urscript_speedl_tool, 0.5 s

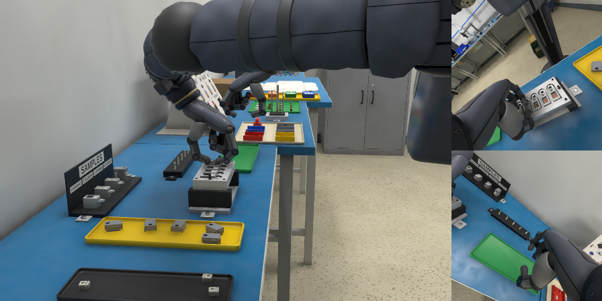R 44 221 1150, 0 100 0, -99 0 13, 22, tips 17 21 107, 17 72 108, 6 44 74, -10 41 66, -21 39 60. L -27 268 895, -4 100 -1, -100 -4 6, 3, tips 18 -33 107, 18 -57 108, 7 -45 63, -10 -42 56, -22 -42 51. Base. Camera 331, 0 26 97, 100 1 0

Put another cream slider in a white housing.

speedl(in_tool([0.000, 0.000, 0.000, 0.00, 0.00, 0.00]), a=5) # right
rq_move(197) # right
set_thumb([0.000, 0.000, 0.000]) # right
set_index([0.000, 0.000, 0.000]) # right
set_middle([0.000, 0.000, 0.000]) # right
set_ring([0.000, 0.000, 0.000]) # right
set_little([0.000, 0.000, 0.000]) # right
speedl(in_tool([0.000, 0.000, -0.003, 0.00, 0.00, 0.00]), a=5) # left
rq_move(218) # left
set_thumb([0.000, 0.014, 0.001]) # left
set_index([-0.002, -0.022, 0.001]) # left
set_middle([0.000, 0.000, 0.012]) # left
set_ring([0.000, 0.001, 0.007]) # left
set_little([-0.001, 0.003, 0.007]) # left
set_base([0.000, 0.000, 0.000])
